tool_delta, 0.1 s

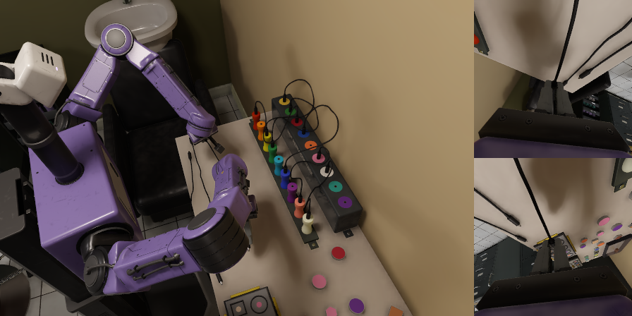R -64 900 448, 13 85 -51, 99 -14 3, 11. L -214 920 869, -13 85 52, -87 15 -46, 10. Base. Camera 1006, -8 77 64, 99 10 0

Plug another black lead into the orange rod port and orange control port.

R522537443500527526489 L487469464500525473491 B500500500
